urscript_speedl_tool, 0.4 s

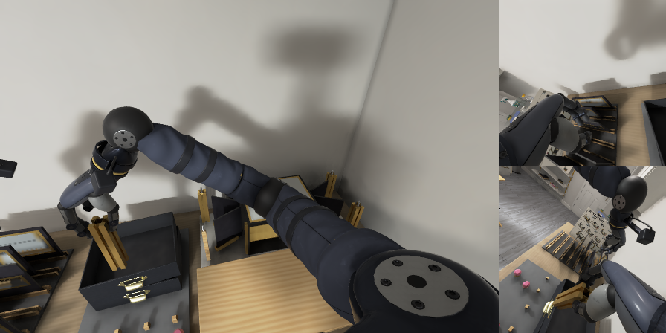R -295 354 296, -1 100 0, -98 -1 -21, 22, tips 15 27 124, 24 64 125, 7 64 126, -10 42 56, -22 41 51. L -537 379 302, -5 100 3, 75 6 -66, 17, tips 15 -31 125, 24 -63 126, 6 -63 126, -10 -40 66, -22 -39 59. Base. Head -43 35. Camera 689, 0 57 82, 100 0 0

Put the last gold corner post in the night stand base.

speedl(in_tool([-0.122, -0.239, -0.006, 0.01, 0.00, 0.02]), a=5) # right
rq_move(237) # right
set_thumb([0.000, 0.000, 0.000]) # right
set_index([0.000, 0.000, 0.000]) # right
set_middle([0.000, 0.000, 0.000]) # right
set_ring([0.000, 0.000, 0.000]) # right
set_little([0.000, 0.000, 0.000]) # right
speedl(in_tool([0.000, 0.000, 0.000, 0.00, 0.00, 0.00]), a=5) # left
rq_move(210) # left
set_thumb([0.000, 0.000, 0.000]) # left
set_index([0.000, 0.000, 0.000]) # left
set_middle([0.000, 0.000, 0.000]) # left
set_ring([0.000, 0.000, 0.000]) # left
set_little([0.000, 0.000, 0.000]) # left
set_base([0.000, 0.000, 0.000])
set_head([0.00, 0.00])
